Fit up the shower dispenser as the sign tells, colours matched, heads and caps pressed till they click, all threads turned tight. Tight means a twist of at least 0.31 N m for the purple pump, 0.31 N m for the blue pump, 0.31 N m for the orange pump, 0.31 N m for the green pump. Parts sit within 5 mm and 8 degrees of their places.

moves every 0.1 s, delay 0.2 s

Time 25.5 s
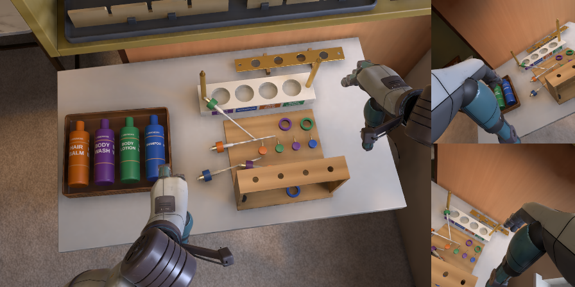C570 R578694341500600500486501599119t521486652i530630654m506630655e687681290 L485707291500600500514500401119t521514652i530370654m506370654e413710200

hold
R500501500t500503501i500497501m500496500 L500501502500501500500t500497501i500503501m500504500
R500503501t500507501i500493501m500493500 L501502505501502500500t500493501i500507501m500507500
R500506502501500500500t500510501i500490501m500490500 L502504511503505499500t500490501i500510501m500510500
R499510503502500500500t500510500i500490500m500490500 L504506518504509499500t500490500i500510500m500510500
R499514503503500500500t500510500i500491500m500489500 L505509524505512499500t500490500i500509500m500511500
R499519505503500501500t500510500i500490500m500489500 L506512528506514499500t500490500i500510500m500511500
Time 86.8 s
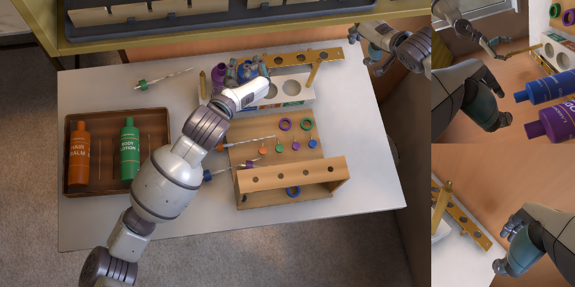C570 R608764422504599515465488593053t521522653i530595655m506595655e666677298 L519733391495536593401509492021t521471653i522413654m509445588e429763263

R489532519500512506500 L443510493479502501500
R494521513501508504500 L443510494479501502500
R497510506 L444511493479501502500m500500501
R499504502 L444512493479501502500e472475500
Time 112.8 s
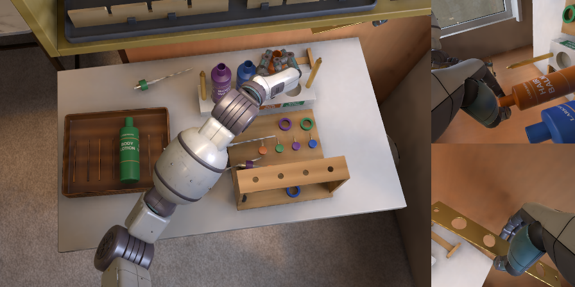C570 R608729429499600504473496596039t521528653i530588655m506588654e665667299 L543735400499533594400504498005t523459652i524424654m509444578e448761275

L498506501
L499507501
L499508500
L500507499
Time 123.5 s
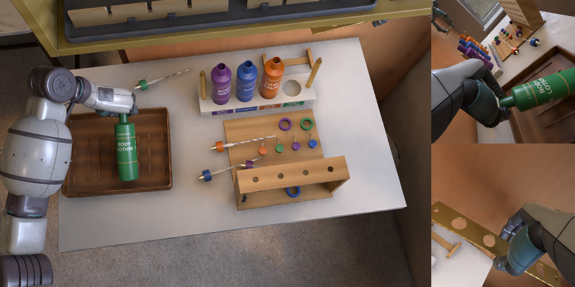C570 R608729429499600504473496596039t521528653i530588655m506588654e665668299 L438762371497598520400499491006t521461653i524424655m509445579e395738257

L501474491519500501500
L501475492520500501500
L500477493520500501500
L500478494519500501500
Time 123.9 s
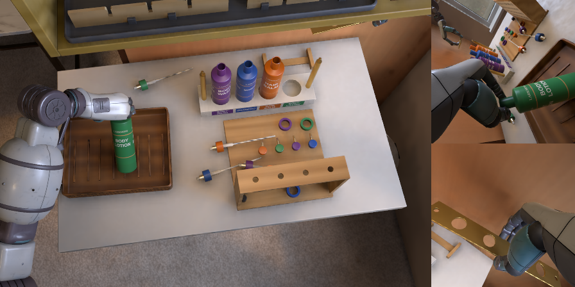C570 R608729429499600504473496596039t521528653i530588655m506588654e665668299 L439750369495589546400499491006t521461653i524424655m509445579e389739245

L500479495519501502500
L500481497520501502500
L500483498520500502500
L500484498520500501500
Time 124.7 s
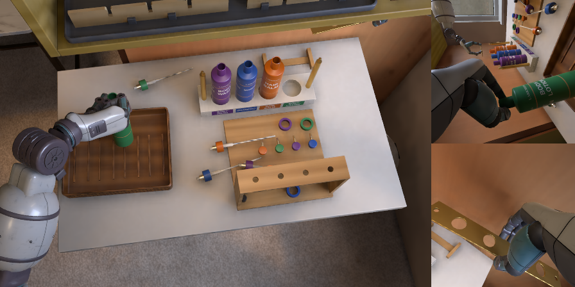C570 R608729429499600504473496596039t521528653i530588655m506588654e665668299 L439733368492551585400500491006t521461653i524424655m509445579e385746224

L499496500505500500500
hold
L500500500t507465486m500499500
hold
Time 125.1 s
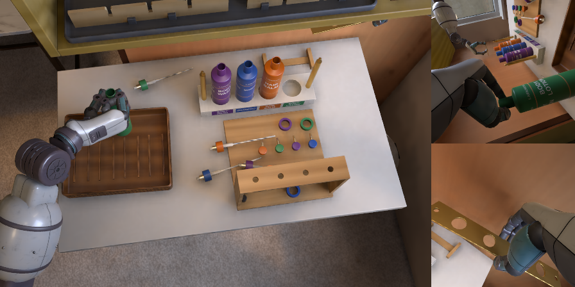C570 R608729429499600504473496596039t521528653i530588655m506588654e665668299 L439729368491538592400500491006t521461653i524424655m509445579e387749219

hold
hold
L507500499501501500500
L517499498501502500500
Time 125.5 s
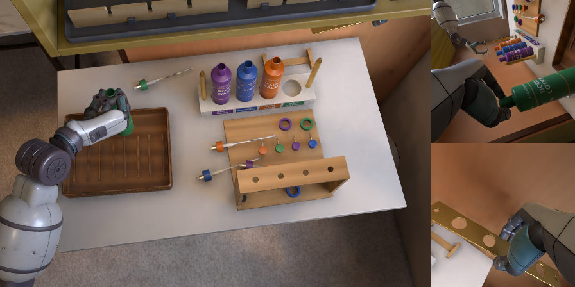C570 R608729429499600504473496596039t521528653i530588655m506588654e665667299 L439730368491538592400500491006t522461653i524424655m509444579e387749219

L532499496501505499500
L544499496502507499500
L552500496502507499500e517515514
L554499497502506499500e521516518
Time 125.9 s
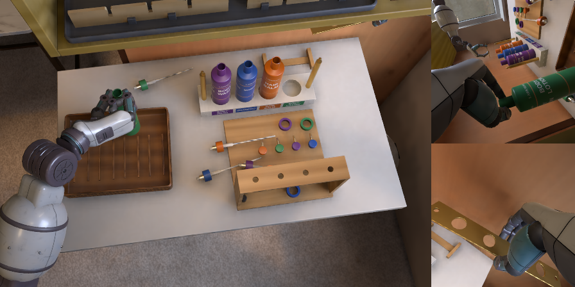C570 R608729429499600504473496596039t521528653i530588655m506588654e665667299 L445729368494537593400500494006t522461653i524424655m509444579e388751221

L555498498502506499500e523516520
L555498500501505499500e524515522
L555498501501504499500e527516525
L555498503501503499500e531517526
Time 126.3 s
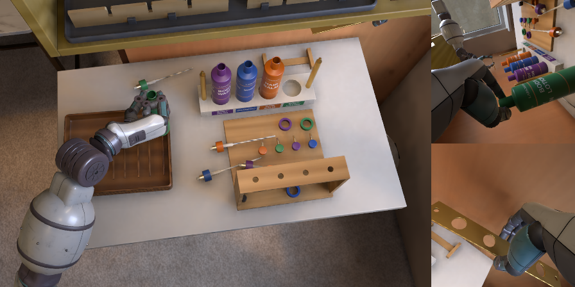C570 R608729429499600504473496596039t521528653i530588655m506588654e665667299 L467729367503534594400501503006t522461653i524424655m509444579e396757227

L556499504e534517528
L556498506e538515529
L556498505500501500500e540515528
L555498506e542513527
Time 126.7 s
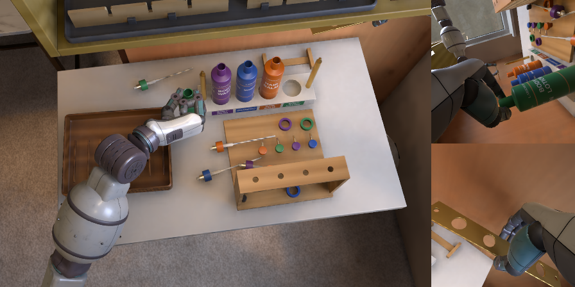C570 R608729429499600504473496596039t521528653i530588655m506588654e665667299 L489729368507533594400502507006t522461653i524424655m509444579e408763238

L555498506e543512526
L555498506e544511524
L555498505e545509523
L555498505e546508521
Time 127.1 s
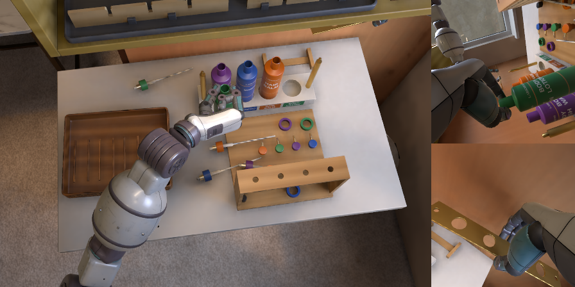C570 R608729429499600504473496596039t521528653i530588655m506588654e665667299 L512728371508533594400502507006t522461653i524424655m509444579e425769249

L556498506500501499500e546506520
L555498507e535498523
L554500512e522488528
L550502518501501500500e508477535
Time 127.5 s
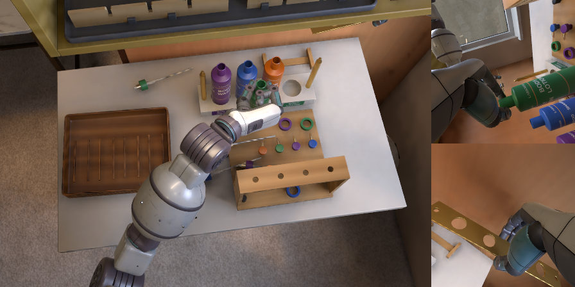C570 R608729429499600504473496596039t521528653i530588655m506588654e665667299 L535728374508533594400502508006t522461653i524424655m509444579e444772258

L542507529501503500500e496469540
L531511538501504499500e497470536
L519513546501504499500
L510513546501504499500
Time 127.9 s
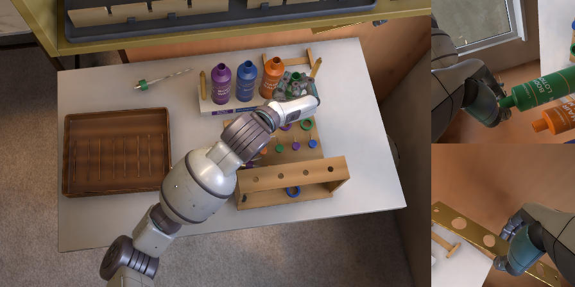C570 R608729429499600504473496596039t521528653i530588655m506588654e665668299 L557729383510532594400502510006t522461653i524424655m509444579e450762275

L503511536
L500507524501502499500t504464485
L499503511
L498501505
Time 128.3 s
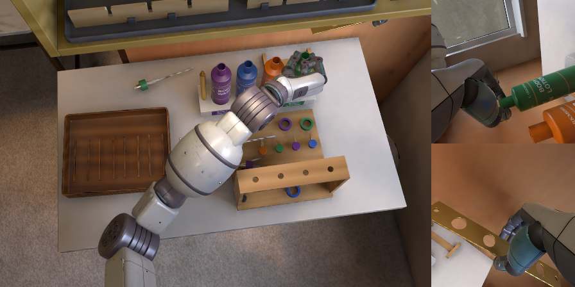C570 R608729429499600504473496596039t521528653i530588655m506588654e665667299 L561734398513531594401503513006t522461653i524424655m509444579e451756282

hold
hold
hold
hold
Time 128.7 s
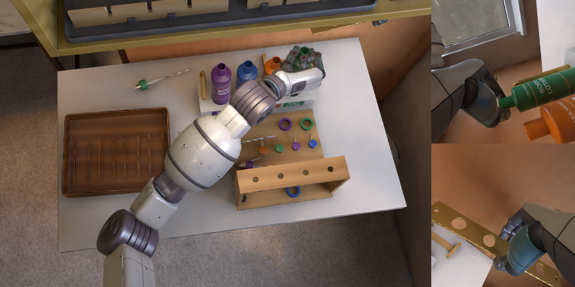C570 R608729429499600504473496596039t521528653i530588655m506588654e665667299 L561735402515530594401503514006t521461653i524424655m509444579e451754283

L501501500
L502503500
L502506500
L501508500
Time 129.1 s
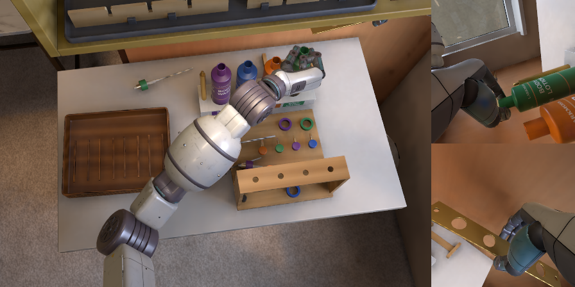C570 R608729429499600504473496596039t521528653i530588655m506588654e665667299 L562735402515531594401503514006t521461653i524424655m509444579e451754283

L500508499
L500507499
L500506499
L500505500
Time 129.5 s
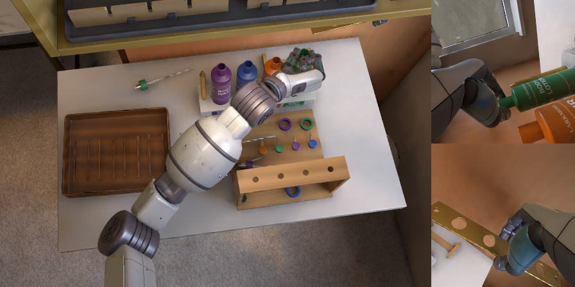C570 R608729429499600504473496596039t521528653i530588655m506588654e665667299 L562738402515531594401503514006t521461653i524424655m509444579e451755282

hold
hold
hold
L499503498
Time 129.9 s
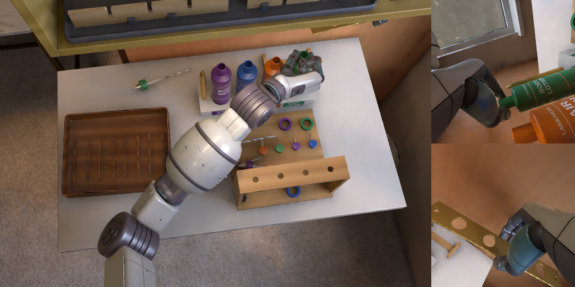C570 R608729429499600504473496596039t521528653i530588655m506588654e665667299 L562740402515531594401503514006t521461653i524424655m509444579e451756282

L499506498
L499508498501500500500
L500506499
L500504499
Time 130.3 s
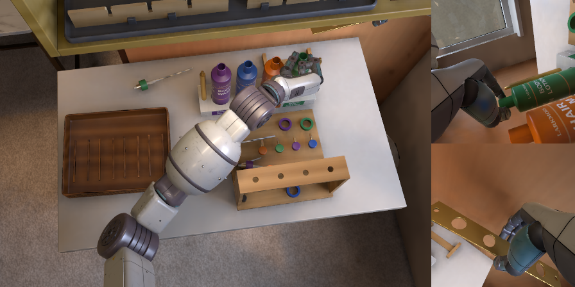C570 R608729429499600504473496596039t521528653i530588655m506588654e665667299 L562742401515530594401503514006t521461653i524424655m509444579e451756281

L500501499
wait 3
Lt503481494i503518494
Lt499500500i500501500
Lt500501500i500499500
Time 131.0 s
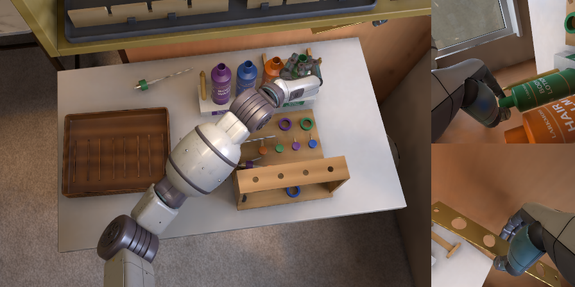C570 R608729429499600504473496596039t521528653i530588655m506588654e665667299 L562743401515530594401503514007t521461653i524424655m509444579e451757280

hold
Lt500500499
Li500500499
Lt500504500i499496500m500500501
